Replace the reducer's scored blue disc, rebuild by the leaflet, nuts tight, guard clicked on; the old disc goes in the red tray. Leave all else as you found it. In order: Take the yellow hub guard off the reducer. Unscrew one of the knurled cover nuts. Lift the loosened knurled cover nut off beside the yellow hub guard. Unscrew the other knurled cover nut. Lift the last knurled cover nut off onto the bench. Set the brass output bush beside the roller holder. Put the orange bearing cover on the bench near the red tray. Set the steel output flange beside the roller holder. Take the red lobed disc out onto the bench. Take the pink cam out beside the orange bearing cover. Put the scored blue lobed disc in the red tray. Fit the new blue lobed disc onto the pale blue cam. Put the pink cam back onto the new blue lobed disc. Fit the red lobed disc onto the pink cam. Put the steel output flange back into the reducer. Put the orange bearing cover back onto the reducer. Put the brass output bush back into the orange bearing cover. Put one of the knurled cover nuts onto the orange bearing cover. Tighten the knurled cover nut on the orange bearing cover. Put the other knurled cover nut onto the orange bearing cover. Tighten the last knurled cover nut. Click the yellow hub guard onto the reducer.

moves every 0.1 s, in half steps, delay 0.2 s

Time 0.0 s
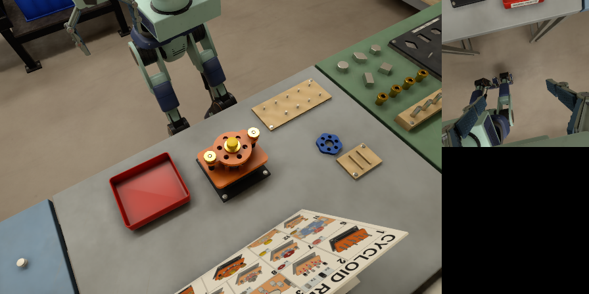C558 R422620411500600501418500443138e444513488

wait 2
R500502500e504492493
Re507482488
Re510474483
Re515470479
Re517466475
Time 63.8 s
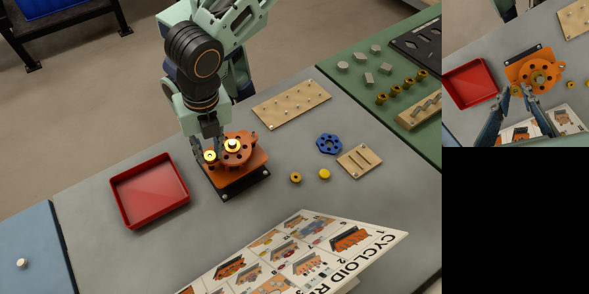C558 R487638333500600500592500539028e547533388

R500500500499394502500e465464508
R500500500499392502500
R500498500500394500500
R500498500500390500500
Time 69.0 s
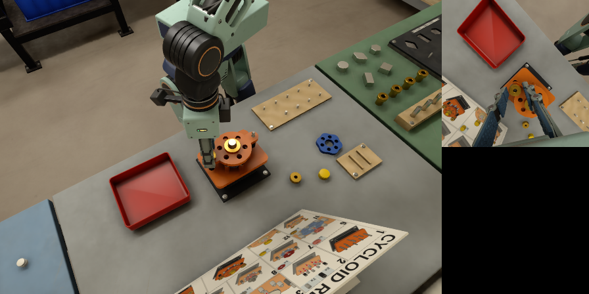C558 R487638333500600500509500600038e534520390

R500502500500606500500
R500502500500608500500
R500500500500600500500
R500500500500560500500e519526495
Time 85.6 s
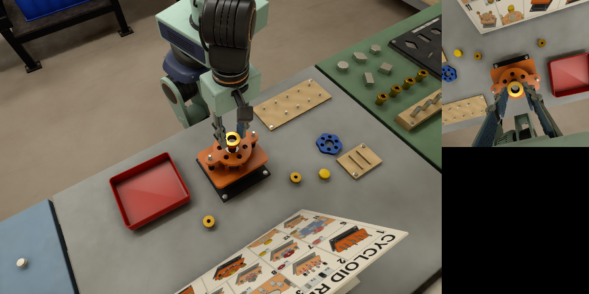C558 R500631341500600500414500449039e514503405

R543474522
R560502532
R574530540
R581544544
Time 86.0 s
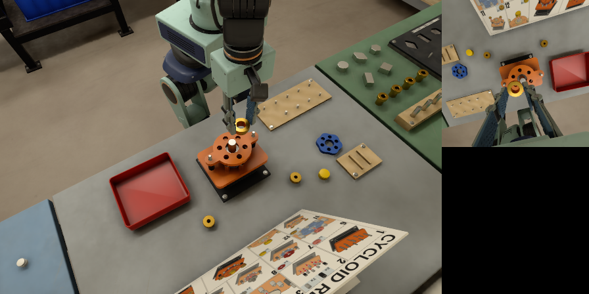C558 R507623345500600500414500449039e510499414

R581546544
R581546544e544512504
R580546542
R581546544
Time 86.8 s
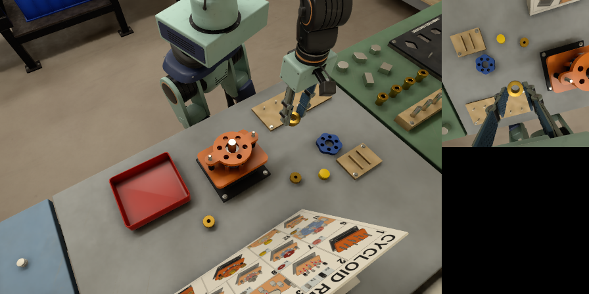C558 R542643364499600500414499449039e526503417

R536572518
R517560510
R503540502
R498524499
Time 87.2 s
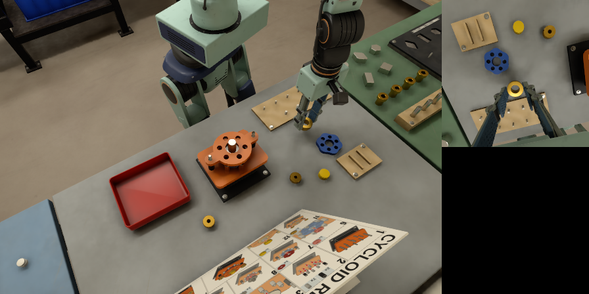C558 R553658370499600500414499449039e539511414

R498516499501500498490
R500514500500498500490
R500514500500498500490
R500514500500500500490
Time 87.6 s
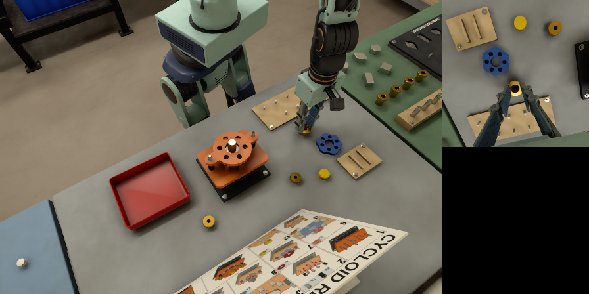C558 R553662370500600500414500449026e541514409

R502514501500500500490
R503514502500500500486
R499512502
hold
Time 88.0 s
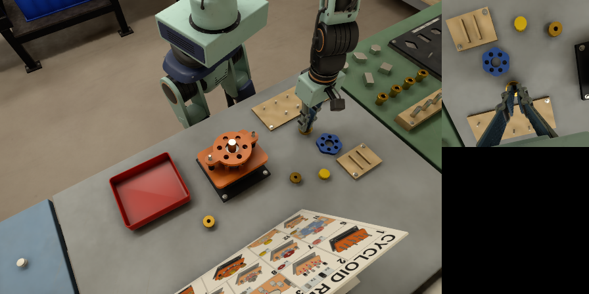C558 R553662370500600500414500448008e541514409

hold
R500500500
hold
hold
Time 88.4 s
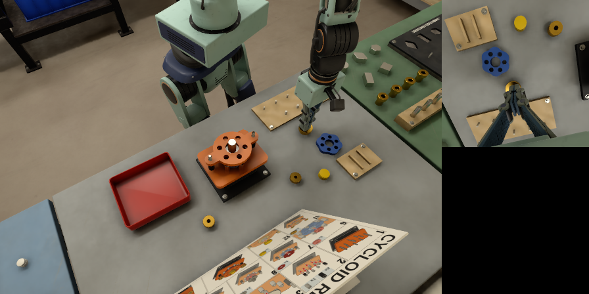C558 R553663370500600500414500449000e541514409

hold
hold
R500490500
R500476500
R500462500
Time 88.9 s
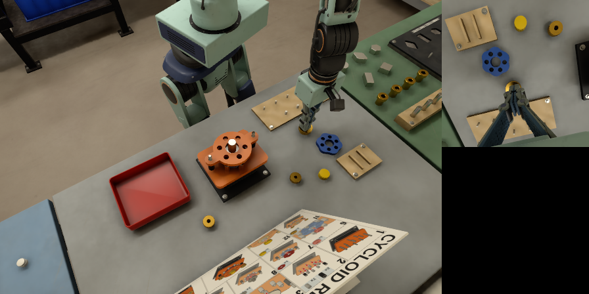C558 R553662370500600500414500449000e541514409

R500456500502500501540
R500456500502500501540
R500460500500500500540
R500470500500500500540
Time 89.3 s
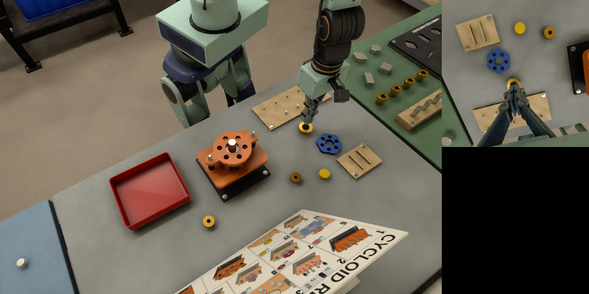C558 R553654370500600500414500449002e537510414

R500480500499500502540
R500490500499500502540
R502498501500500500540
R498500499500500500540
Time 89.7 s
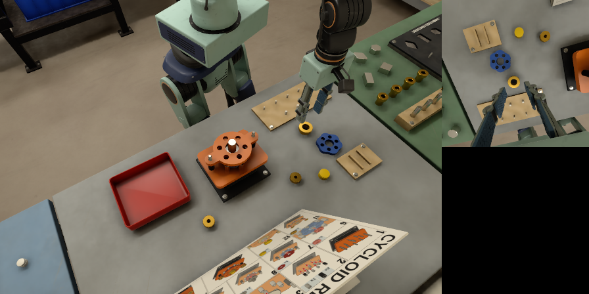C558 R553648370500600500414500448062e533506419

R498500499500500500532
R500500500
hold
R501500498
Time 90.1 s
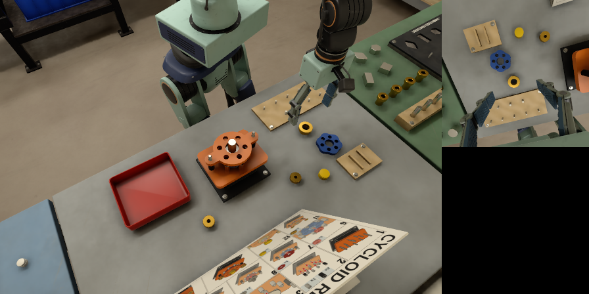C558 R553648370500600500414500448108e533506419

R503500499
hold
hold
hold
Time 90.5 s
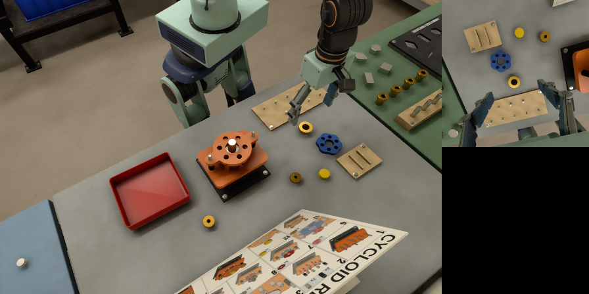C558 R553648370500600500414500449108e533506419

R499488497500504500500
R495474497500510500500
R476462489501518498500
R457458478503524499500
R435466465502528501500
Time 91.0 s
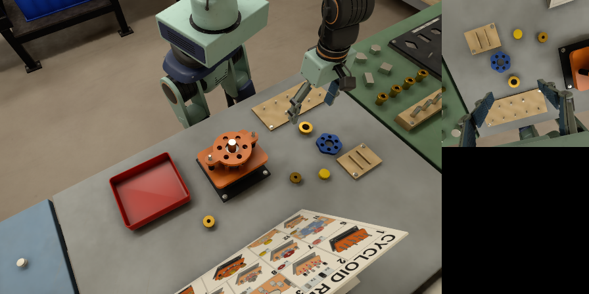C558 R553645370500600500412500452108e531505420

R419478456499530502500
R408484451499530502500e482496483
R408484451500530500500e486500480
R411484451500530500500
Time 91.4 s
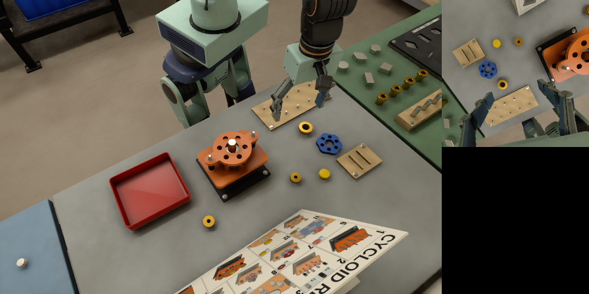C558 R539637362500600500404500471108e523502419

R411484451499530502500
R410484452501532503500
R412486452501530503500
R425498459499528502500
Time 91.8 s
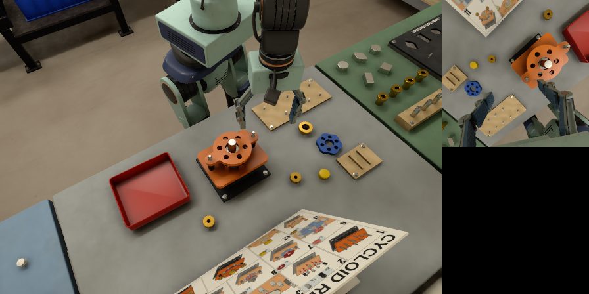C558 R519634351501600500400501494108e520502414

R438510467499528502500
R463526481499522502500
R483536490499516502500
R495538497
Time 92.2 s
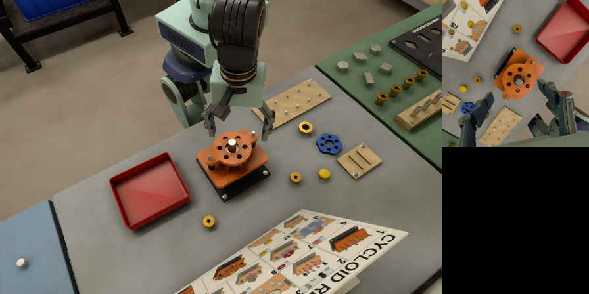C558 R503633342500600501401500516108e519504406

R500532500
R500524500500502500500
R500518500500502500460
R501508498498500499460
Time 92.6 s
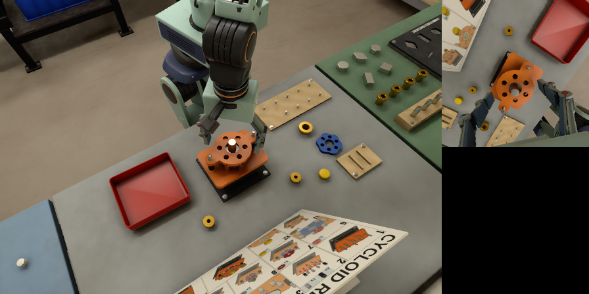C558 R500641341500600501403500524108e522508399

R502504501498498499460
R502502501500500500460
R500502500500500500490
R500502500500500500490
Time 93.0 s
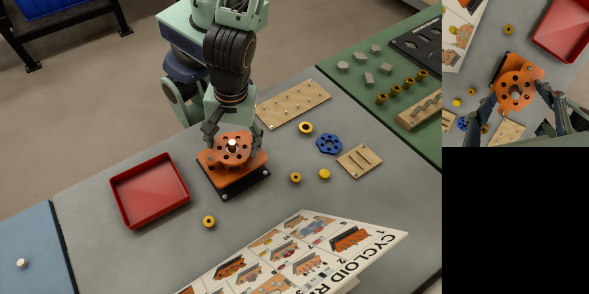C558 R500643341500600500403500524094e522509398

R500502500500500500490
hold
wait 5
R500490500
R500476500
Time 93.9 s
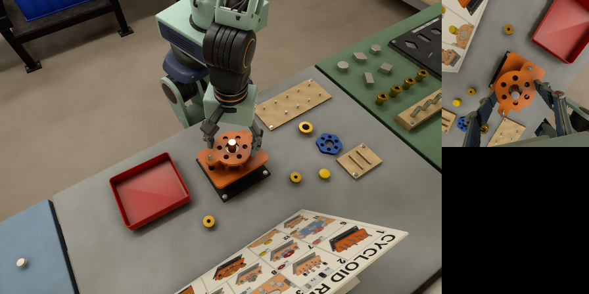C558 R500643341500600500403500524094e522509398

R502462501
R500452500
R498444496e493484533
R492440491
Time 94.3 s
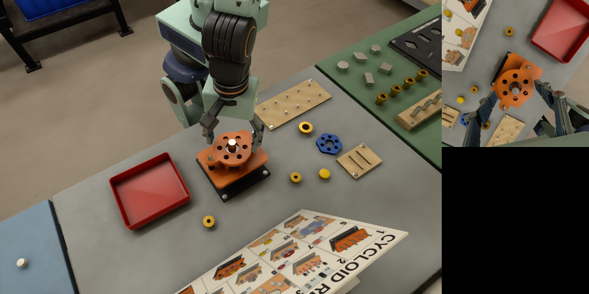C558 R501637341500600500403500524095e521507401

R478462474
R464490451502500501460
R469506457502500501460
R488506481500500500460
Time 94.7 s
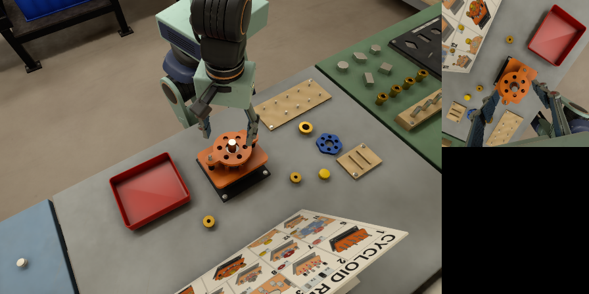C558 R497627337500600500403500524084e518504406

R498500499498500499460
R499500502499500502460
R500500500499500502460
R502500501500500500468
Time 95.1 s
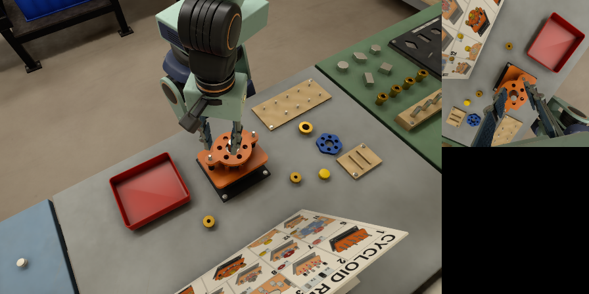C558 R494628333500600500403500524039e519507400

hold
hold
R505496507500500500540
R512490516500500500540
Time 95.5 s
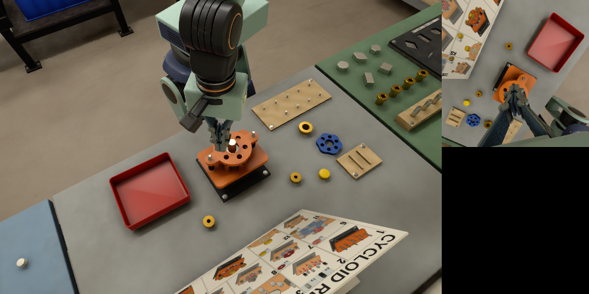C558 R494628333500600500403500524000e519506400

R519488527498500499540
R526494536500500500540
R523518532500500500540
R517542522500500500540
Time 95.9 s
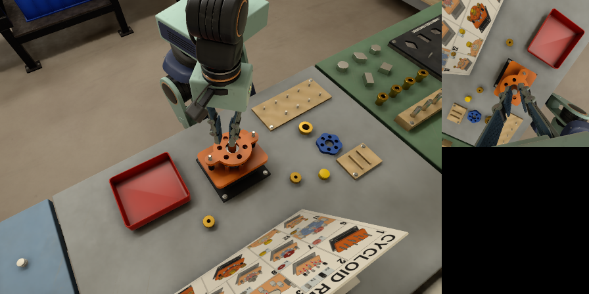C558 R497626337500600500403500524026e518504405

R510558510502500501540
R502562504500500500540
R500548500500500500532
R500532500
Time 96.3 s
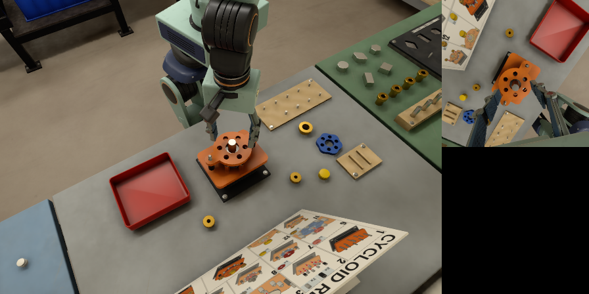C558 R501635341499600500403499524083e520505404

R500520500
R500514500498500499460
R500506500498500499460
R500502500500500500460
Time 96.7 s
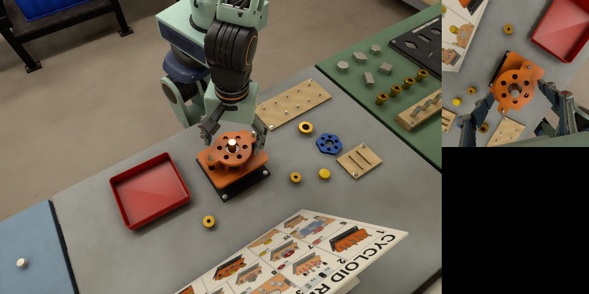C558 R500642342500600500403500524108e522508399

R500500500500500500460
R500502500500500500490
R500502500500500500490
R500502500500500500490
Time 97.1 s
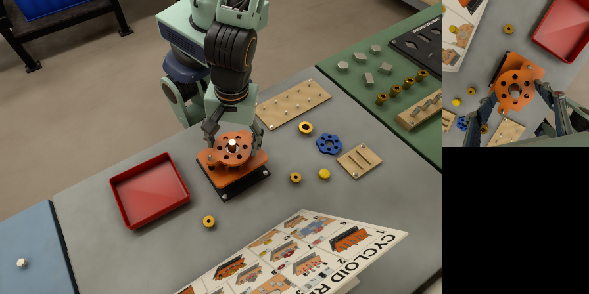C558 R501643342500600500403500524094e522508398

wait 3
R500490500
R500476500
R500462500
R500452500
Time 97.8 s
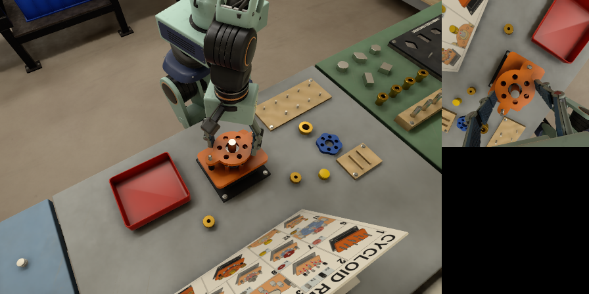C558 R501641341500600500403500524094e521507400

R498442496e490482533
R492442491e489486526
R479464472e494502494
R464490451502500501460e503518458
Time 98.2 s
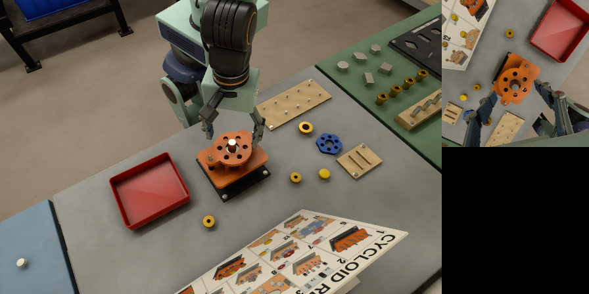C558 R500632341500600499403500524094e519504406

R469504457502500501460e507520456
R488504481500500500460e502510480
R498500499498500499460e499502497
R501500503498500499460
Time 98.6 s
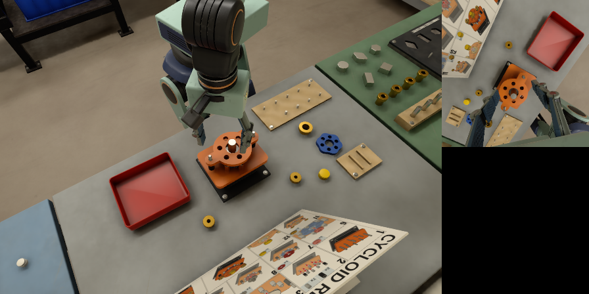C558 R495627333500600501403500524078e519506401

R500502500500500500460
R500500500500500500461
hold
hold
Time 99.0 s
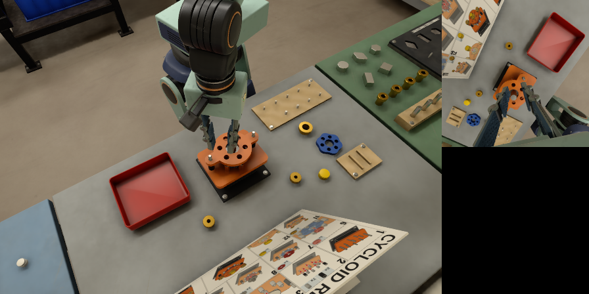C558 R494628333500600500403500524017e519506401

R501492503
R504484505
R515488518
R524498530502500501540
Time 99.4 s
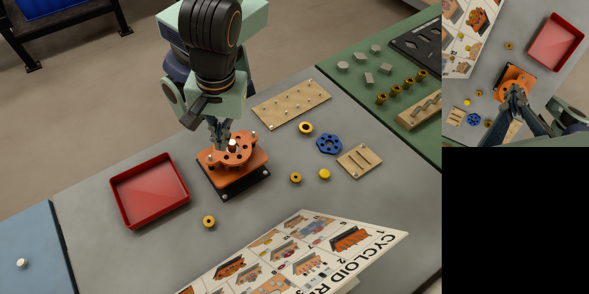C558 R494626333500600500403500524000e518505402

R526522536502500501540
R523544532500500500540
R515560518500500500540
R506562506500500500540
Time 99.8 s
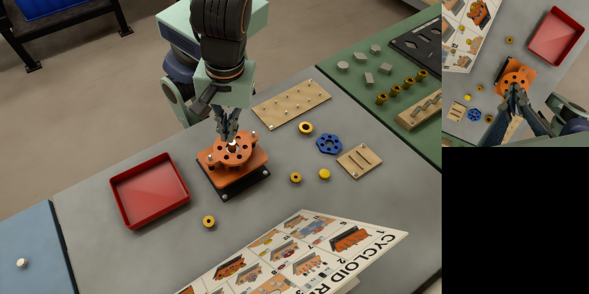C558 R499627339500600500403500524007e518504406

R500548500500500500540
R498532499500500500540
R500520500500500500540
R500516500498498499490
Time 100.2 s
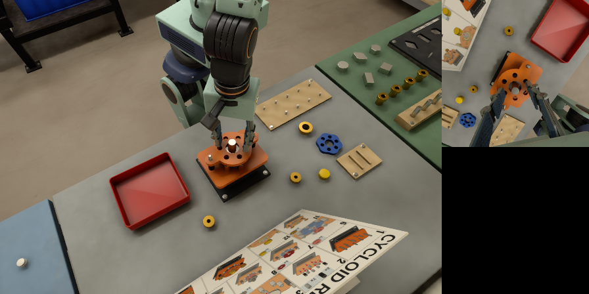C558 R501639341500600500403500524062e522507400

R500512500498500499490
R500506500500500500490
R500508500502500501490
R502512501502500501490
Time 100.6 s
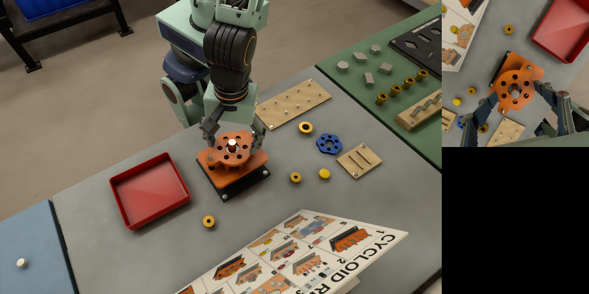C558 R500642341500600500403500524098e522508398

R500512500500500500490
R500514500500500500490
R500516500500500500490
R500518500500500500490
